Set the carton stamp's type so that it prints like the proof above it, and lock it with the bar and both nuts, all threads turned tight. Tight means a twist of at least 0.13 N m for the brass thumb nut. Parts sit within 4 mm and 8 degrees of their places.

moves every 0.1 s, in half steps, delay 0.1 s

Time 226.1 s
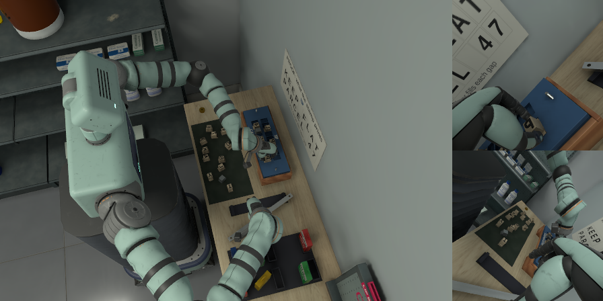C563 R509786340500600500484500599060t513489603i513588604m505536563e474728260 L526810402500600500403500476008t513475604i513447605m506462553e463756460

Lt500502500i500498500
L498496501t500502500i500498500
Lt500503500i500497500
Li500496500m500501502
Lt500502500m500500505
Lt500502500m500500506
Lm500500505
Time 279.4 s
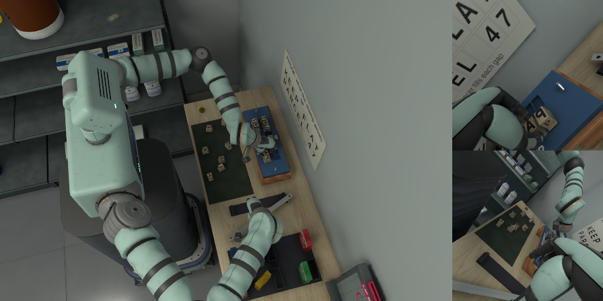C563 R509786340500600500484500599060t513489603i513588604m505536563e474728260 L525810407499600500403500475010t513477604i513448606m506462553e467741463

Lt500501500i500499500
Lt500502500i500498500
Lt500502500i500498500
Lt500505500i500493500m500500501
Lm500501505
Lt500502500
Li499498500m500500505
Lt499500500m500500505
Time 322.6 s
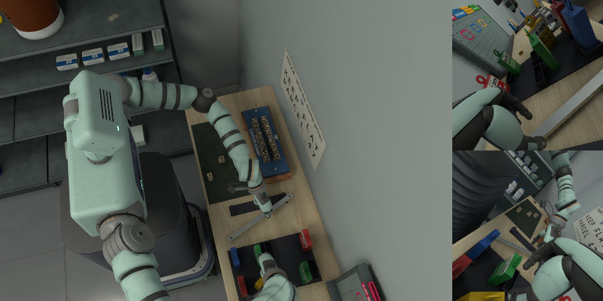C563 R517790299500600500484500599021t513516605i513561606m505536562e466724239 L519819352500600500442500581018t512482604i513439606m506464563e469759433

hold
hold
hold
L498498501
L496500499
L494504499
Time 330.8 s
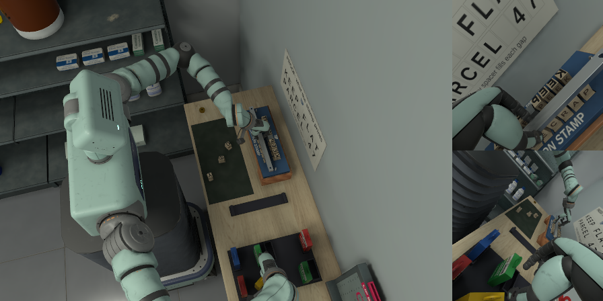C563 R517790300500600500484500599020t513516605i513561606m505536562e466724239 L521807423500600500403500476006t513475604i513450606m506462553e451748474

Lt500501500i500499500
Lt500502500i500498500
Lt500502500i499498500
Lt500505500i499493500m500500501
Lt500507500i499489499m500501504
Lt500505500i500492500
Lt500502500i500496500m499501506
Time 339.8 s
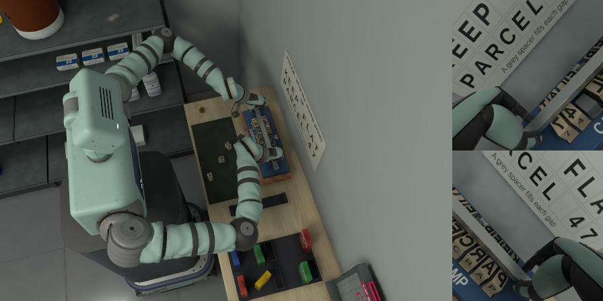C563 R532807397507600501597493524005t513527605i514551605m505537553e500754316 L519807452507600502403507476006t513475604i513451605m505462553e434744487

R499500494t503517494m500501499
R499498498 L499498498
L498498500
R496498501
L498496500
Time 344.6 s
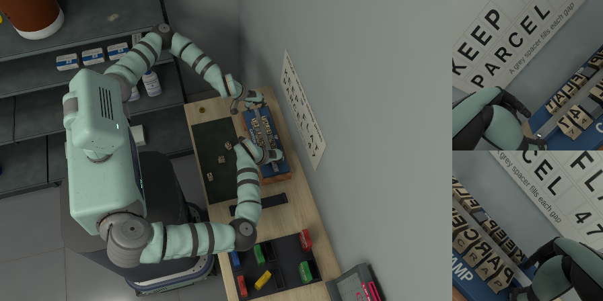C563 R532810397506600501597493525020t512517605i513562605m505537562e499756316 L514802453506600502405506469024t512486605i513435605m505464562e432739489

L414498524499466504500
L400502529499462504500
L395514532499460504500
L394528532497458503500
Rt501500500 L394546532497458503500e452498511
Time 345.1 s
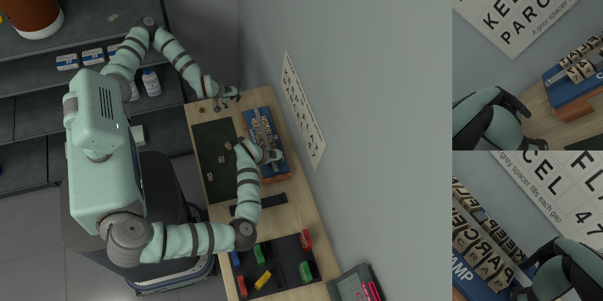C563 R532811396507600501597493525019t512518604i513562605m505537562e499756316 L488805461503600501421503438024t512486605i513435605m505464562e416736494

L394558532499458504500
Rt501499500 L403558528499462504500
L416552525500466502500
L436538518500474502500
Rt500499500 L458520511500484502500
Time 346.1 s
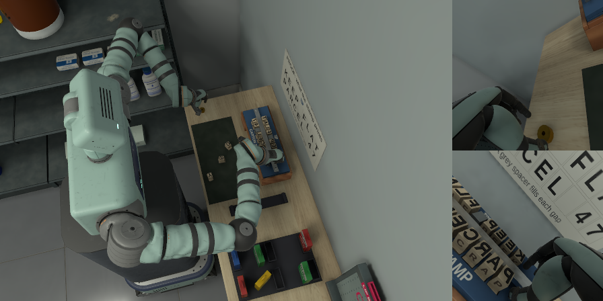C563 R532810397507600501597493525019t513517605i513562605m505537562e499756316 L461821470500600500448500414024t512486605i513435605m505464562e405739496

Rt500497500 L499500498
L499502498
L496508499
L496516499
L497520497
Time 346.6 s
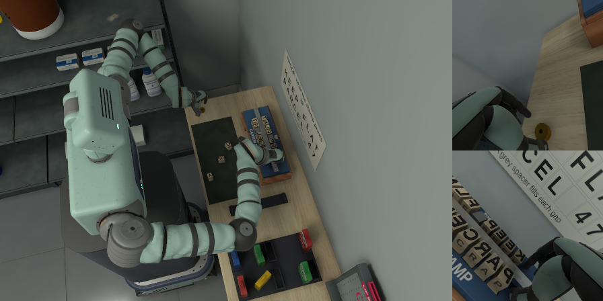C563 R532810397507600501597493525020t513516604i513562605m505537562e499756316 L461824470500600500448500414024t512486605i513435605m505464562e405741495

L497520497
L499514498
L500506498
L500502498
hold
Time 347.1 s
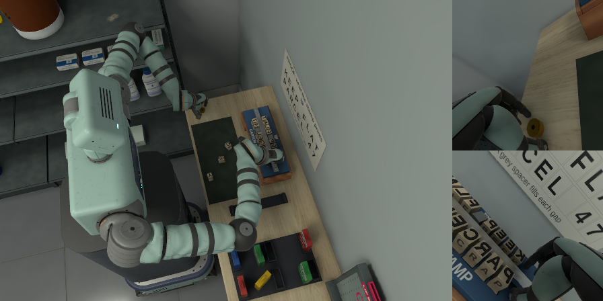C563 R532810396507600501597493525020t513516604i513562605m505537562e499756316 L461828470500600500448500414024t512486605i513435605m505464562e405744495

R499498498
Rt500498500 Lt501498500i500501500
Lt501495500i500504500
hold
Li500504500
Lt501494500i500504500
Li500504500
Lt500495500i500504500
Lt500494500i500504500
Li500504500
Lt500493499i500505500
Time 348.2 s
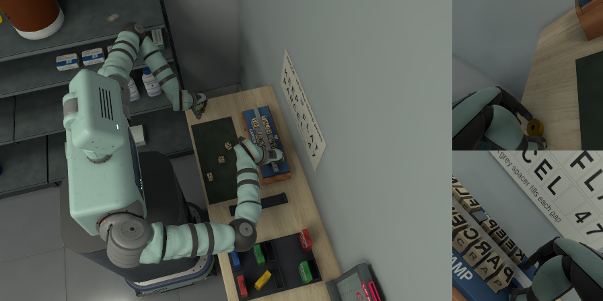C563 R532810396507600501597493525021t513515604i513562605m505537562e499756316 L461827470500600500448500414017t512482605i513442605m505464562e405744495

Rt500500501 Lt500493499i500505500
Li500505500
Lt500498500i500502500
Lt501494499i501505499m500500499
Lt501490497i501509497m500500497
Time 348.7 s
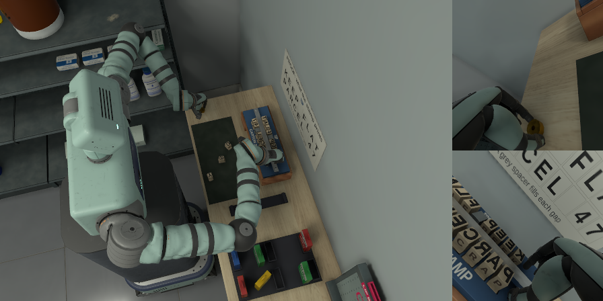C563 R532810396507600501597493525021t513516605i513562605m505537562e499756316 L461827470501600500448501414012t512479605i513445606m505464562e405744495

Rt500500499 Lt502488497i502511497
Lt501488497i502512496m500500497
Lm500500497
hold
Rt500501500
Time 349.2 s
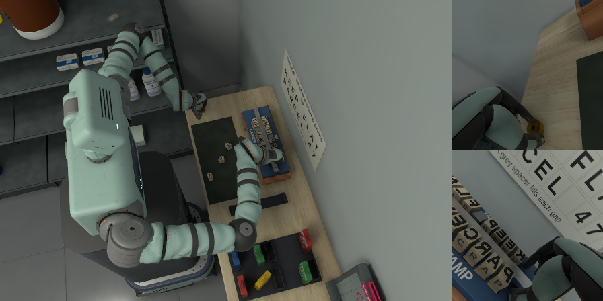C563 R532810396507600501597493525021t513515604i513562605m505537562e499756316 L461828470500600500448500414010t513478604i513446605m505463557e405744495

Lm500500497
hold
L497494497
Rt500501500 L497486497m500500498
L500468498
L503450497
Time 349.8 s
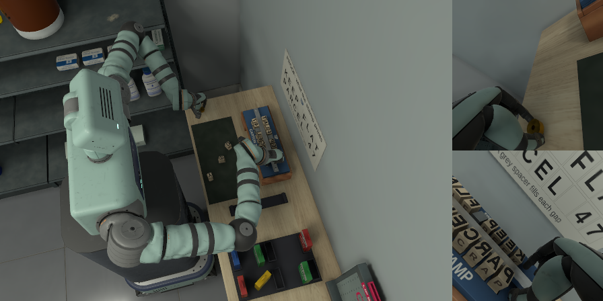C563 R532810396507600501597493525021t512516604i513562605m505537562e499756316 L461825470500600500448500414011t513478604i513446605m506463554e405742495

L514434493m500499499e505462503
Rt500501500 L531426491500502500500e516460502
L553432484
L573442479500502500500
L586458477500504500500
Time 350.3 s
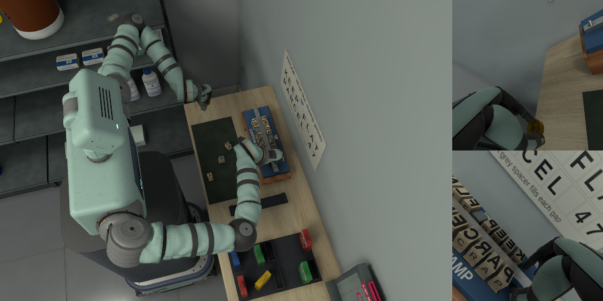C563 R532810396507600501597493525020t513517604i513562605m505537562e499756316 L470809467500600500447500415011t513478604i513446605m506462553e408734496

L594476475500506500500
L597488474
L597492472500504498500
L597496472500506498500
L597496474e575520462
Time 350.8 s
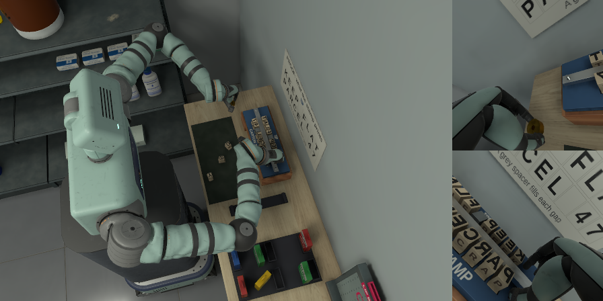C563 R532810396507600501597493525020t513516604i513562605m505537562e499756316 L499805460500600500443499418011t513478604i513446605m506462553e431743489

L586496477500504498500
L573496480
L551498486500502498500
L531498489
L514498493500502498500
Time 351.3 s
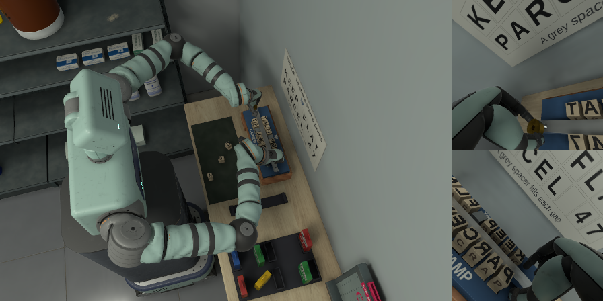C563 R532810396507600501597493525020t513517604i513562605m505537562e499756316 L517805456500600500442499419011t513478604i513446605m506462553e444746481

hold
hold
L498496500
Rt501500501
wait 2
L498498500
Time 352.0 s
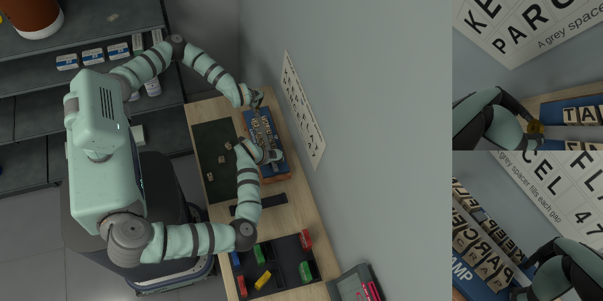C563 R532810396507600501597493525020t513517605i513562605m505537562e499756316 L518805456500600500441500419011t513478604i513446605m506462553e444746481

L498500500
L498502500
Rt500500499 L499504498
Rt500499499 L499506498
L499506498
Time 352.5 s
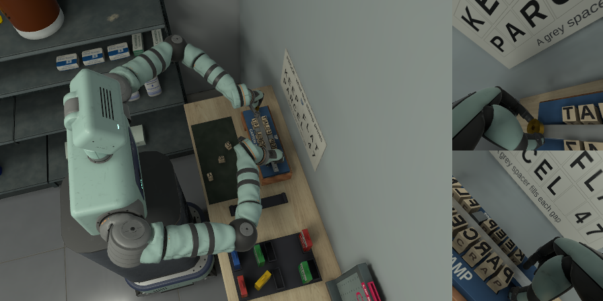C563 R532810396507600501597493525020t513517605i513562605m505537562e499756316 L517806456500600500441500419011t513478604i513446605m506462553e444747480

L499504498
L499502498
L499500498502504500500
L499498498502512500500
L499498498500526500500
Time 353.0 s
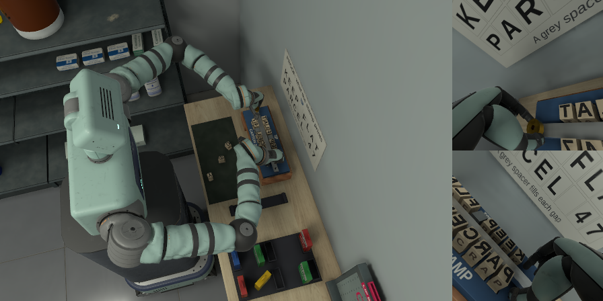C563 R532810396507600501597493525020t513516604i513562605m505537562e499756316 L518807456500600501438500422011t513478604i513446605m506462553e444747481

L498498500500546500500
L498498500500562500500
L499498498500570500500
L499498498500574500500e466478523
Rt500500501 L498498500498572500500
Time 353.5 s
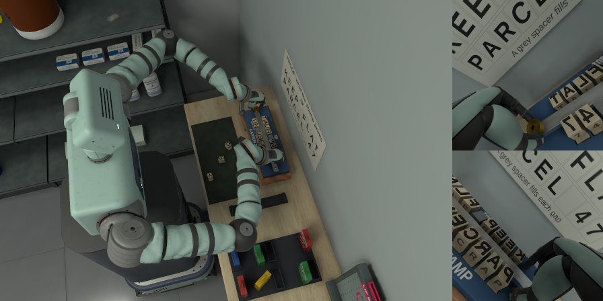C563 R532810396507600501597493525020t513516604i513562605m505537562e499756316 L518807456500600501405500468011t513478604i513446605m506462553e435744487

L498498500498560500500
L499498498500542498500
L499498498500524500500
L498498500500510500500
Rt500500499
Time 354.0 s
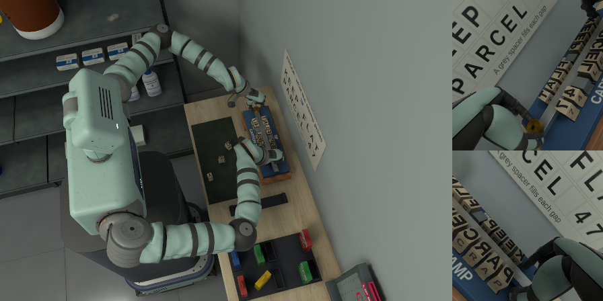C563 R532810396507600501597493525020t513517605i513562605m505537562e499756316 L518807456500600501400500502011t513478604i513446605m506462553e432741489

hold
Rt500500499
R499496498 Lt499493498i501507498
R499488498 Lt500499500i500501500
R499474498 L499496498t500501500i500499500
R499456498 L498488500500502500500t500502500i500499500
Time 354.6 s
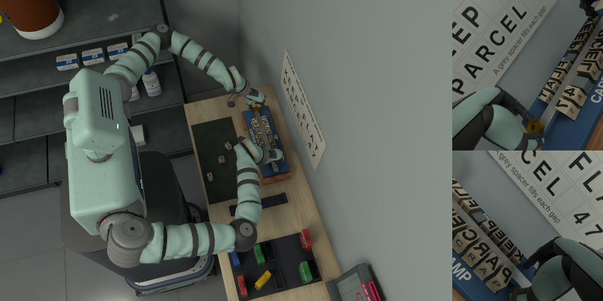C563 R532808396507600501597493525020t513517604i513562605m505537562e500755316 L518807456501600501400500501013t514479605i513445605m506462553e431741489

R499442496 L498476500500504500500t500502500i500498500
R498430489500496502500 L496458501500508500500t500503500i500498500
R498426475500488502500e516458467 L495450503500510500500t500504500i500495500m500501503
R499436452500480502500e515460440 L495454503500510500500t499503500i500495500m500501506
R502452431500470502500e508470414 L498466501500508500500i500496500m500501506
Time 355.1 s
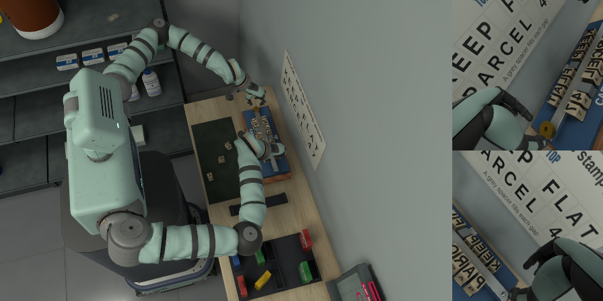C563 R532793393506600502595494531020t513517604i513562605m505537562e502748311 L517799457501600500400500508018t514482605i513441605m506463554e430736490

R503472412500462502500 L498480500m500500505
R504486400500456502500 Li500499500m500500504
R505492394497452503500
R503496394497452503500 L499496498
R503498394500452502500
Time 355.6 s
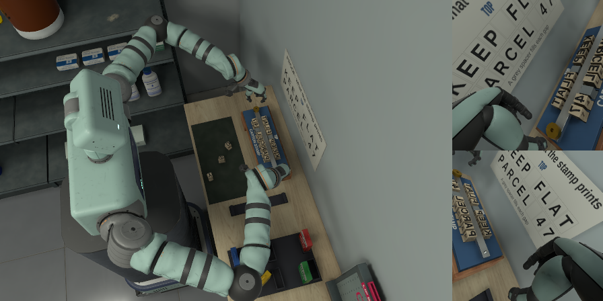C563 R533787365503600502574496568020t513517604i513562605m505537562e498741276 L517796457500600500401500510020t513483605i513438605m506464562e429733491

R503500394499452504500
R505500394497452503500
R505500394498454501500
R505498394498454501500
R505498394498452501500
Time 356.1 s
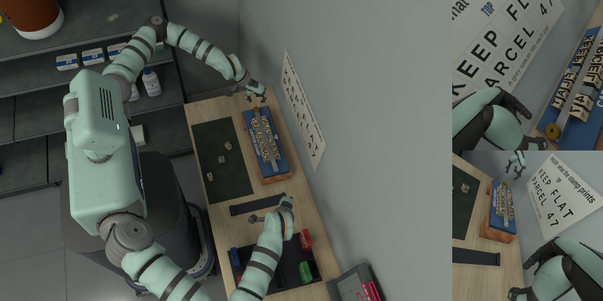C563 R534787337501600501537499593020t513517604i513562605m505537562e485734255 L517796457500600500401500510020t513483605i513438605m506464562e429733491

R504498396500452502500
R504500396500452502500
R504500396498452500500
R504500400498454500500
R503500412498460501500
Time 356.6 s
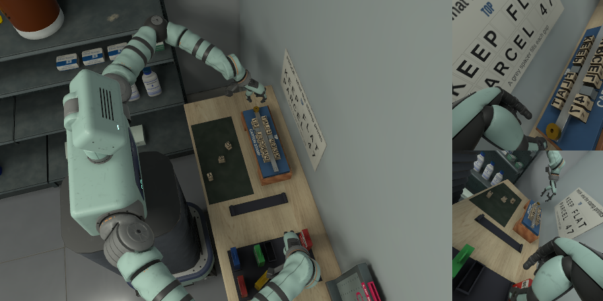C563 R536787309501600501493499600020t513517604i513562605m505537562e478734248 L517796457500600500401500510020t513483605i513438605m506464562e429733491

R500498430498468501500
R499500452498480500500
R498500473498488500500
R498498489
hold
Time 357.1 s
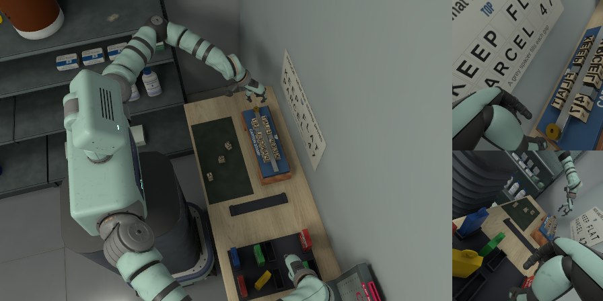C563 R536787297500600500476500597020t513517604i513562605m505537562e478734248 L517796457500600500401500510020t513483605i513438605m506464562e429733491

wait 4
R498498501 L496498501
hold
hold
hold
B500493500
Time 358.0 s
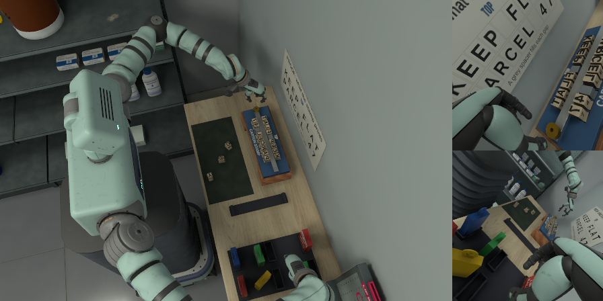C563 R536787298500600500476500597020t513517604i513562605m505537562e478734248 L517796457500600500401500510020t513483605i513438605m506464562e429733491

B500479501
B500464502
B500453502
B500448502
B500450502
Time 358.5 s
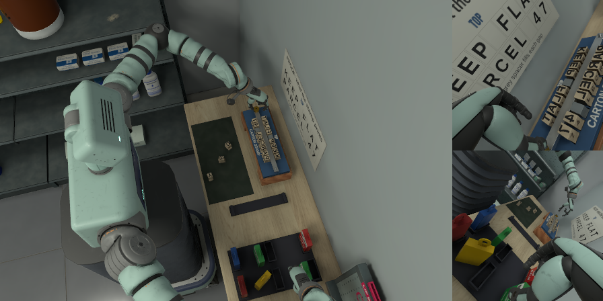C563 R540787282500600500475500597020t513517604i513562605m505537562e483735229 L520796442500600500400500510020t513483605i513438605m506464562e433733472

R497494505500500500500 B500458502
B500472501
B500488500
hold
hold
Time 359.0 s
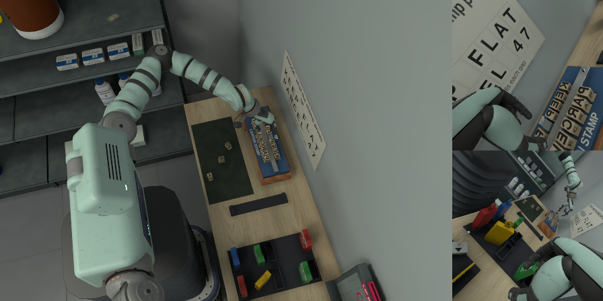C563 R545788266500600500475500597020t513517604i513562605m505537562e487734217 L524796426500600501400500509020t513483605i513438605m506464562e435733459

hold
hold
hold
hold
hold
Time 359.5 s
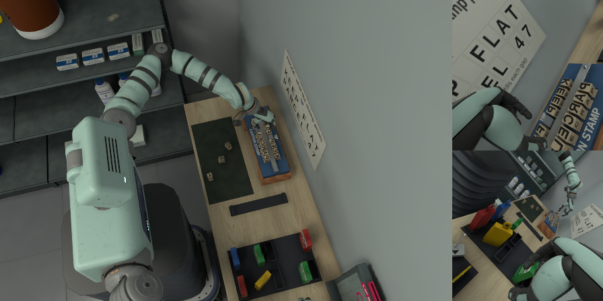C563 R544788267500600500475500597020t513517604i513562605m505537562e487735217 L524796426500600500400500509020t513483605i513438605m506464562e435733459

hold
R501504504500498500500 L495498513
R507518504500494500500 L492498523
R516538502500490500500 L489498543
R524558504500486500500t500497501i500503500 L485496560500502500500
